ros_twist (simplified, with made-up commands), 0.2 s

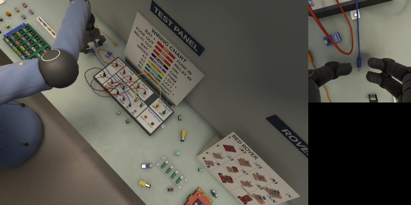R 841 -58 64, 0 1 -100, -100 5 0, 28, tips 0 -26 159, 15 25 160, -15 24 160. Base. Camera 618 -747 1277, 28 17 -94, 83 -53 15

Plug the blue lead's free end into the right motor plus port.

twist: {linear: {x: 0.001, y: 0.022, z: -0.090}, angular: {x: -0.04, y: 0.03, z: 0.19}}
gripper: {position: 0.028}
thumb: {thumb_x: 0.000, thumb_y: 0.000, thumb_z: 0.000}
index: {index_x: 0.000, index_y: 0.000, index_z: 0.000}
middle: {middle_x: 0.000, middle_y: 0.000, middle_z: 0.000}
cmd_vel: {linear: {x: 0.000, y: 0.000}, angular: {z: 0.00}}
